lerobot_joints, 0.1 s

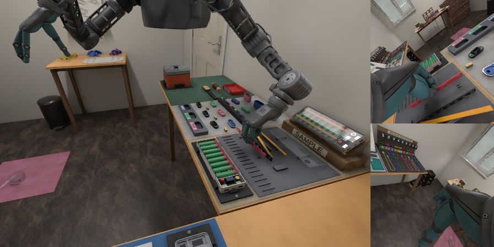R joints 49 18 -50 111 22 -104 54, 529 -36 313, 0 0 -100, 100 0 0, 96, tips 15 -12 123, 21 106 124, 4 106 125, -13 107 122. L joints -51 13 53 107 83 -73 -83, 126 534 44, 0 0 -100, -86 51 1, 0, tips 15 -43 124, 24 -54 125, 6 -54 125, -10 -40 61. Torso joints 456. Base. Camera 659 715 431, -61 -58 -53, -69 73 0
{"right_j1.pos": 49.1, "right_j2.pos": 18.1, "right_j3.pos": -49.6, "right_j4.pos": 111.3, "right_j5.pos": 21.6, "right_j6.pos": -104.5, "right_j7.pos": 54.3, "right_grip.pos": 100, "right_thumb_x.pos": 14.9, "right_thumb_y.pos": -12.0, "right_thumb_z.pos": 123.1, "right_index_x.pos": 21.1, "right_index_y.pos": 105.6, "right_index_z.pos": 124.2, "right_middle_x.pos": 3.9, "right_middle_y.pos": 106.3, "right_middle_z.pos": 125.3, "right_ring_x.pos": -12.5, "right_ring_y.pos": 106.7, "right_ring_z.pos": 121.6, "left_j1.pos": -51.1, "left_j2.pos": 13.5, "left_j3.pos": 53.2, "left_j4.pos": 106.9, "left_j5.pos": 82.9, "left_j6.pos": -73.3, "left_j7.pos": -82.6, "left_grip.pos": 0, "left_thumb_x.pos": 15.1, "left_thumb_y.pos": -43.2, "left_thumb_z.pos": 123.5, "left_index_x.pos": 23.7, "left_index_y.pos": -53.7, "left_index_z.pos": 125.0, "left_middle_x.pos": 6.2, "left_middle_y.pos": -53.6, "left_middle_z.pos": 124.9, "left_ring_x.pos": -9.9, "left_ring_y.pos": -40.3, "left_ring_z.pos": 60.7, "t1.pos": 456.2, "forward.pos": 0.0, "left.pos": 0.0, "turn_left.pos": 0.0}

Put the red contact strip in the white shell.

{"right_j1.pos": 49.1, "right_j2.pos": 18.0, "right_j3.pos": -49.6, "right_j4.pos": 111.3, "right_j5.pos": 21.6, "right_j6.pos": -104.5, "right_j7.pos": 54.3, "right_grip.pos": 100, "right_thumb_x.pos": 14.9, "right_thumb_y.pos": -12.0, "right_thumb_z.pos": 123.1, "right_index_x.pos": 21.1, "right_index_y.pos": 105.6, "right_index_z.pos": 124.2, "right_middle_x.pos": 3.9, "right_middle_y.pos": 106.3, "right_middle_z.pos": 125.3, "right_ring_x.pos": -12.6, "right_ring_y.pos": 106.7, "right_ring_z.pos": 121.6, "left_j1.pos": -47.2, "left_j2.pos": 14.2, "left_j3.pos": 52.2, "left_j4.pos": 110.1, "left_j5.pos": 79.1, "left_j6.pos": -75.0, "left_j7.pos": -76.6, "left_grip.pos": 0, "left_thumb_x.pos": 24.4, "left_thumb_y.pos": -91.6, "left_thumb_z.pos": 86.1, "left_index_x.pos": 16.7, "left_index_y.pos": -26.2, "left_index_z.pos": 109.0, "left_middle_x.pos": 4.1, "left_middle_y.pos": -28.4, "left_middle_z.pos": 106.9, "left_ring_x.pos": -9.9, "left_ring_y.pos": -40.8, "left_ring_z.pos": 58.0, "t1.pos": 455.8, "forward.pos": -0.1, "left.pos": -0.1, "turn_left.pos": 0.0}
